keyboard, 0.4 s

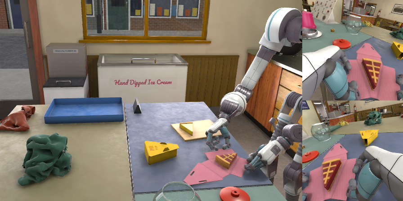R 357 708 1184, 15 75 -64, -97 -1 -24, 11, tips 25 35 134, 26 78 136, 9 55 79. L 449 707 1066, -58 75 32, 48 0 88, 24, tips 24 -27 133, 25 -89 135, 9 -54 92. Base. Camera 722, 1 36 93, 100 -3 0

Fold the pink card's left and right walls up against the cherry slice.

R> r7 i1 x11 L> d6 r3 s3 i4 q1 j1
